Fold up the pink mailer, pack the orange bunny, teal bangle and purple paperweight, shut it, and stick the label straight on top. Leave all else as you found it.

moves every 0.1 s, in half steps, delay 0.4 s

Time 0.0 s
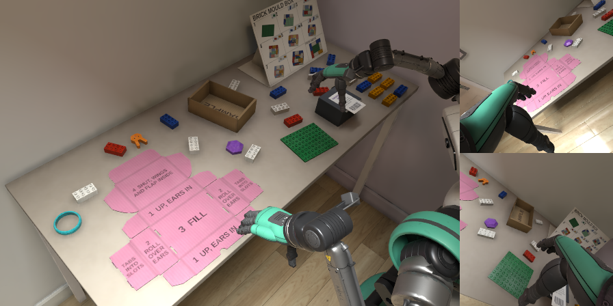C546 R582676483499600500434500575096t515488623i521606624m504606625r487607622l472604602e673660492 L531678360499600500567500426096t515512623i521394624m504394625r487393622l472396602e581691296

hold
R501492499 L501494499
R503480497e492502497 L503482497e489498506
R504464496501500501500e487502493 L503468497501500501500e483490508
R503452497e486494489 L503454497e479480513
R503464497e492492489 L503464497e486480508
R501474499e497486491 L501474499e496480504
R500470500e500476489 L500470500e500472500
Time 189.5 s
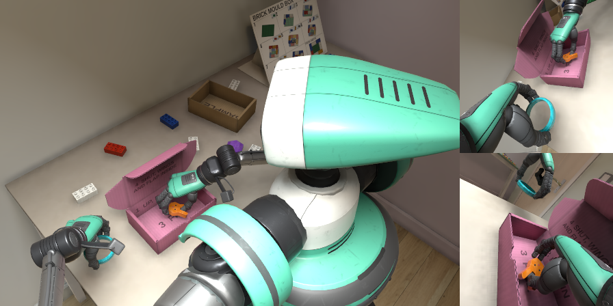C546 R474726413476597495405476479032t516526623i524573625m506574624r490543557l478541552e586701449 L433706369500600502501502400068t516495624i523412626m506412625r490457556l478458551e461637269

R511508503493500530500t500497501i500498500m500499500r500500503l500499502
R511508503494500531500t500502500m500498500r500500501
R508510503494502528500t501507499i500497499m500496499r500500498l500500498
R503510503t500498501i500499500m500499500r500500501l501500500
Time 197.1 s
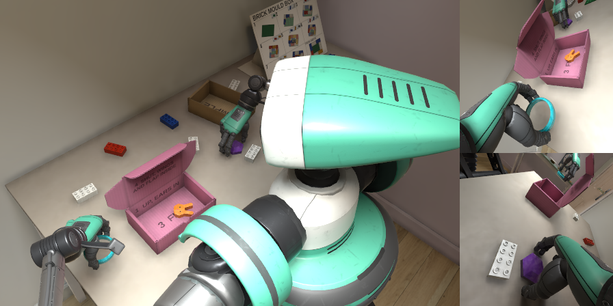C546 R516730483498600499432498426074t516502624i524592626m506591625r490540566l478539560e603681465 L433706369500600502501502400068t515495624i524413626m506412624r490457556l478458551e461637269

R503510500
R503506500t499501500i500501500
Ri500499500
Rt499502500i500498500m500499500
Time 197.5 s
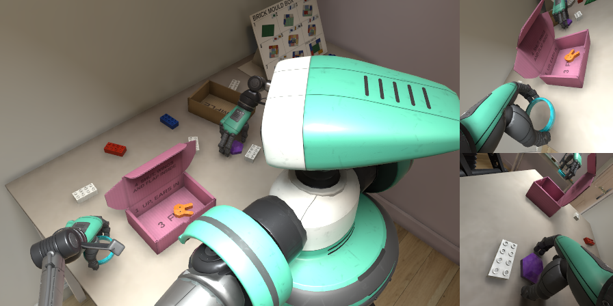C546 R516730483499600500432499426074t516502624i524591626m507591625r490540566l478539560e603681465 L434706369500600502501502400068t515495624i524413626m506412624r490457556l478458551e461637269

R501506501t500505500m500497500
Rt500511500i500496500m500494500r500500497l501500498
Rt500515500i500495500m500493499
Rt500516500i500494500m500493499r500500497l501501497
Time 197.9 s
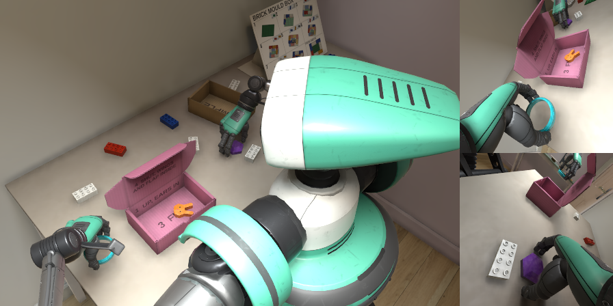C546 R516730483499600500432499426074t515502624i524590626m506591625r490540566l478539560e603681465 L434706369500600502501502400068t516495624i524412626m506412624r490457556l478458551e461637269

Ri500495500m500495500r500500497l501500497
Rt500514500i500495500m500495500r500500497l501500498
Rt500501500i500501500m500502501r500500502l500499503
Rt500502500i500499500m500500501r500500505
Rt500503500i500498500m500499501r500500504
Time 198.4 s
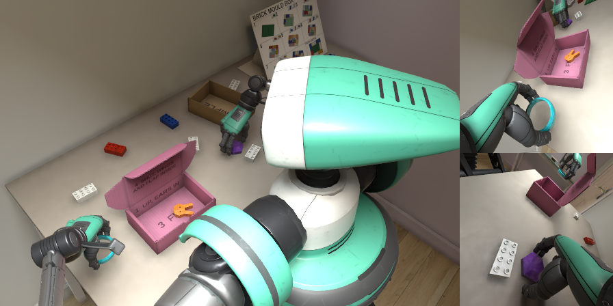C546 R517730484499600500432499426064t515506624i524585626m506584624r490540563l479539557e603681465 L434706369500600502501502400068t516495624i524412626m506412624r490457556l478458551e461637269

R501506499t500509500i500495500m500495500r500501500l500501499
Rt500514499i500494500m500493499r500500497l501500497
Rt501517498i499493499m500493498
Rt501517498i499494499m500494498r500500497l501501497
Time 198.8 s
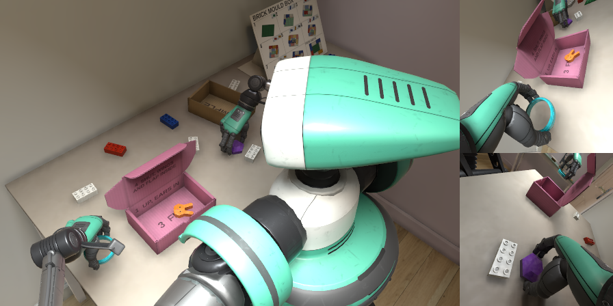C546 R516730484499600500432499426059t515510624i524583626m506583625r490540564l479539558e603681465 L434706369500600502501502400068t516495624i524412626m506412624r490457556l478458551e461637269

R499502499t501517498i499493499m500494499r500500497l501500498
R499486499i500493499l500500498
R499462499m500493499r500500497l500500498
R500438500l500500498
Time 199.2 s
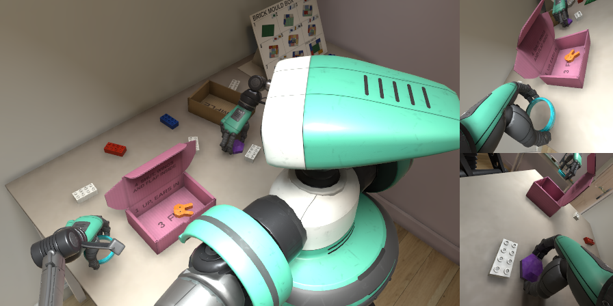C546 R517730484499600500432499426051t515512624i524578626m506578625r490540563l479539557e603681465 L434706369500600502501502400068t516495624i524412626m506412624r490457556l478458551e461637269

R501424499499500501500r500501497l500501498e507472513
R501414499
R500414500
R500444500r499501499l500501499
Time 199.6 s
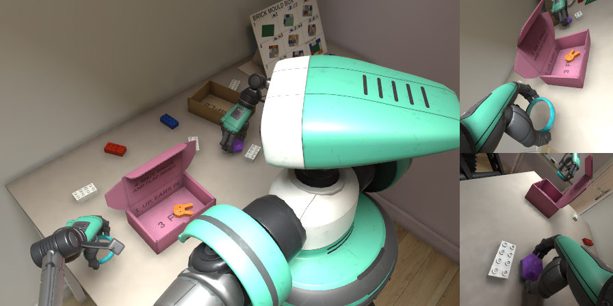C546 R516727484499600499433498426050t515513624i524578625m506578625r490540560l479539554e604680465 L433706369500600502501502400068t516495624i524412626m506412624r490457556l478458551e461637269

hold
hold
R500500500r500501499l500501499
R500498492
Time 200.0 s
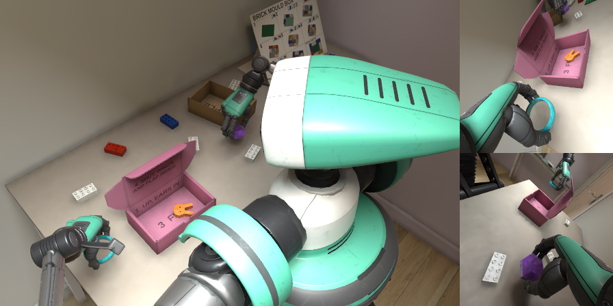C546 R516708483498600499432497426050t515513624i524578625m506578625r490541557l479540552e604674468 L433706369500600502501502400068t516495624i524412626m506412624r490457556l478458551e461637269

R503496455500508500500
R504496415500514500500
R500496394500518500500
R493496392500520500500
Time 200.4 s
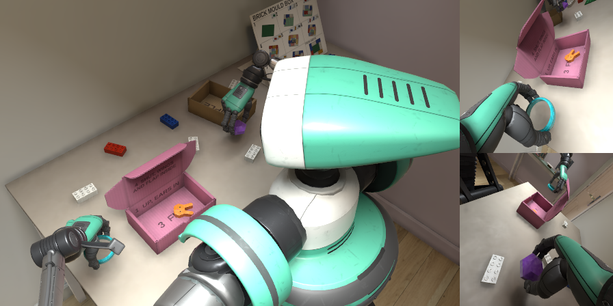C546 R517707483498600498432497426050t515513624i524578625m506578625r490542556l478542551e604674468 L434706369500600502501502400068t516495624i524412626m506412624r490457556l478458551e461637269

R481498398500522500500
R470500404499524501500
R461502406499524501500
R456502406500526500500
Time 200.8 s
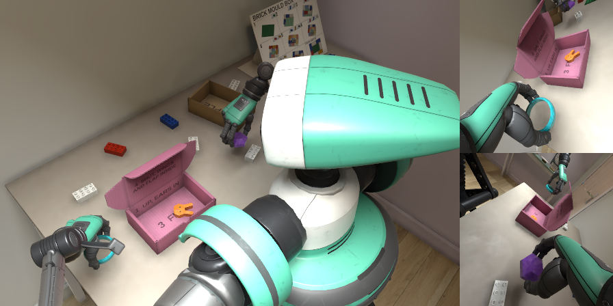C546 R517707466498600499425498434050t515513624i524578625m506578625r490542556l478542551e612672466 L434706369500600502501502400068t516495624i524412626m506412624r490457556l478458551e461637269

R447502406500528500500
R442504409499528501500
R434504419499532501500
R430504426499534501500
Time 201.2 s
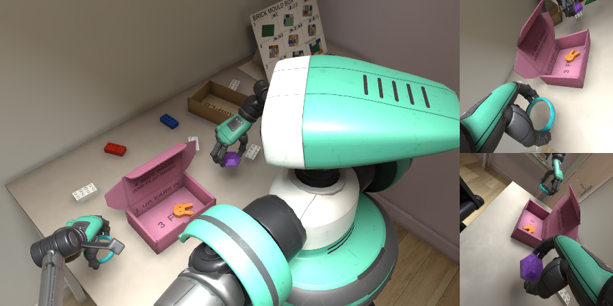C546 R510707445498600499415498447050t515513624i524578625m506578625r490542556l478542551e613674465 L433706369500600502501502400068t516495624i524412626m506412624r490457556l478458551e461637269

R426504430501536501500
R424506434501538501500
R423508436500536500500
R420510436500530500500
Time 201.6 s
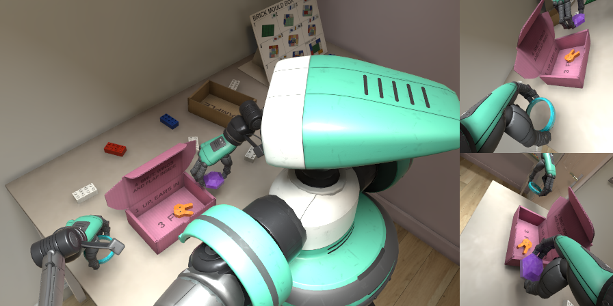C546 R495708424498600499405498470050t515513624i524578625m506578625r490542556l478542551e593688462 L433706369500600502501502400068t516495624i524412626m506412624r490457556l478458551e461637269

R417510435501522501500
R421512443501516501500
R452508466500510500500
R483504489
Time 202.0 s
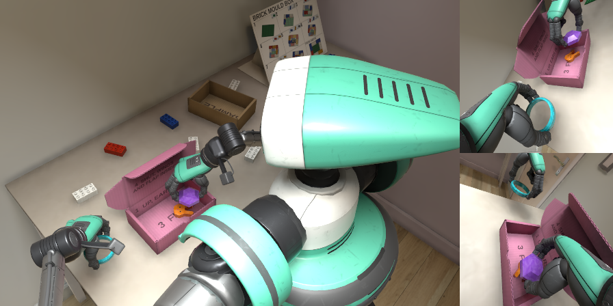C546 R481710412498600500400498492050t515513624i524578625m506578625r490542556l478542551e576695456 L433706369500600502501502400068t516495624i524412626m506412624r490457556l478458551e461637269

hold
hold
hold
hold
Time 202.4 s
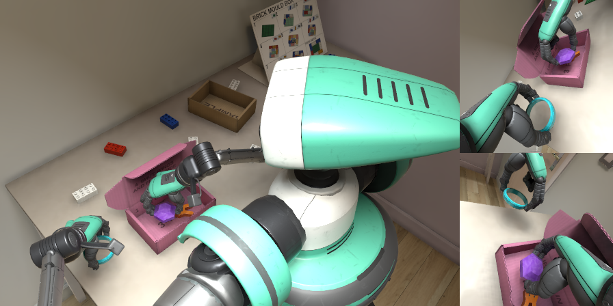C546 R468712402498600501400498502050t515513624i524578625m506578625r490542556l478542551e558698446 L433707369500600502501502400068t516495624i524412626m506412624r490457556l478458551e461637269

R496536504 Lt502483500i498510500
R491570506
R494576506
R499560501
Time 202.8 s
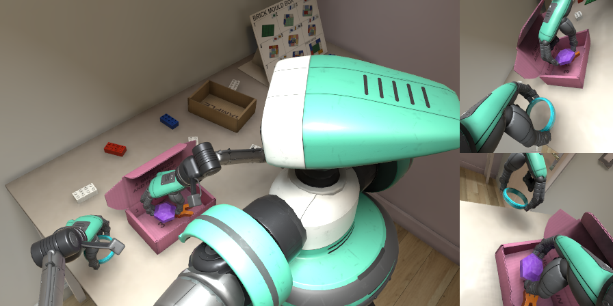C546 R468712402498600500400498502050t515513624i524578625m506578625r490542556l478542551e558698446 L434706369500600502501502400068t516495624i524412626m506412624r490457556l478458551e461637269

R500542500
R500528500
R500512500
hold
